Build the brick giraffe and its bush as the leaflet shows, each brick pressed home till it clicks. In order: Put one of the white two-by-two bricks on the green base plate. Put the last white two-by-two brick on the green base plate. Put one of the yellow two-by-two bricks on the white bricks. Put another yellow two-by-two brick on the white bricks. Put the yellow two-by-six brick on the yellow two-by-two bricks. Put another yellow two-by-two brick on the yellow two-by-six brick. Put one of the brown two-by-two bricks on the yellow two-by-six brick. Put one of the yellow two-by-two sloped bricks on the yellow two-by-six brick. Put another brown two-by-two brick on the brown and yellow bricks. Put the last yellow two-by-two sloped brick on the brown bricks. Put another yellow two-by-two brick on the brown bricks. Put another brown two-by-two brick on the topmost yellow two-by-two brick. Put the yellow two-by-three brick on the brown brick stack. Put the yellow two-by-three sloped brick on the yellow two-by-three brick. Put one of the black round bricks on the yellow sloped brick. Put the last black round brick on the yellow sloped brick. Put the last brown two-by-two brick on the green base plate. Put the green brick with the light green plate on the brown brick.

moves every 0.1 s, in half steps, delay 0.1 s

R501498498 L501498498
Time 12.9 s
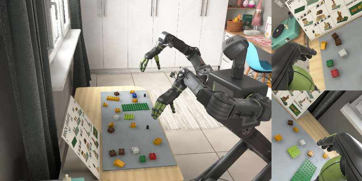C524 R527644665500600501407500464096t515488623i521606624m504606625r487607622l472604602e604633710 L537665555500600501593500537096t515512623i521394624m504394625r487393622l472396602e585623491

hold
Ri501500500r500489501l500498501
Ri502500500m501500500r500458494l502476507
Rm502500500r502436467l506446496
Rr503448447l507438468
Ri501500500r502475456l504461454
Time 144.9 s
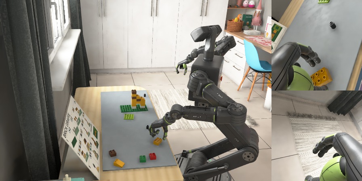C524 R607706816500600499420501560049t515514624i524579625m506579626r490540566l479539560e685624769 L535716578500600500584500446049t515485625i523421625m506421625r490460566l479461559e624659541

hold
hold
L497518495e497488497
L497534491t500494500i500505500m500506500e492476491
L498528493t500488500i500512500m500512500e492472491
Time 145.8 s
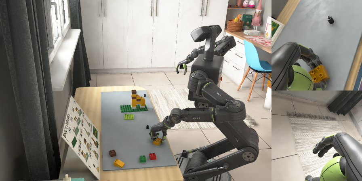C524 R607706816500600499420501560049t515514624i524579625m506579626r490540566l479539560e685624769 L535721577500600500584500446030t515476625i523431626m506431626r490460566l479461559e621652539

L498474501t504465486i498517494m499517493l501500497e499460496
L496460507t503466486m499517493r500500497
L494454513t503465485i498519494m499519492r500500497l501499498
L495468511l501499498
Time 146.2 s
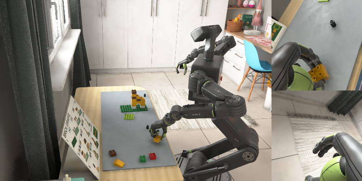C524 R607706816500600499420501560049t515514624i524579625m506579626r490540566l479539560e685624769 L534714578500600500584500446025t515472624i523432625m506432625r490460562l479461556e621646538

Lr500500497l500500498
Lt503467486i498518495m500518493l500500498
Lt503468487i498517495m500517493r500500497l500500498
L496496501t503470489i498516496m500516494l500499498
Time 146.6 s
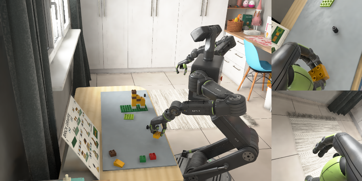C524 R607706816500600499420501560049t515514624i524579625m506579626r490540566l479539560e685624769 L534711579500600500584500446025t515472624i523432625m506432625r490460559l479460554e620645538

L487480509500504500500t502472489i498515495m499515494r500499498l500499498
L473464521500508500500t502473491i499514496
L458452544500516500500t502475491m499514495l500499499
L449444566502524499500i499513496r499499499e413506476
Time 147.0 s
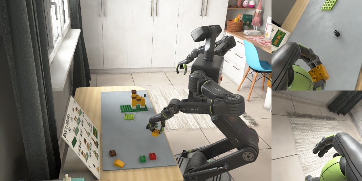C524 R607706816500600499420501560049t515514624i524579625m506579626r490540566l479539560e685624769 L530706582500600500582500442026t515473624i523432625m506432625r491459557l479459552e613644536

L449444581502526499500t502475491m500513495e396506480
L453450588502524501500r499499499e387508485
L460456594500524500500t502474491i498514496m500514495r500499499
L463458597500524500500t502473490
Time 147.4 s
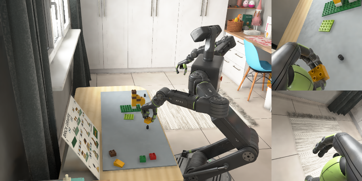C524 R607706816500600499420501560049t515514624i524579625m506579626r490540566l479539560e685624769 L520694600500600501569501428026t515473624i524432625m506432625r490458556l478458551e588646532

L467460599502524499500t502472490m500515494
L469462599502522499500
L470466602502522501500m499515494r500499500
L471468604502524501500
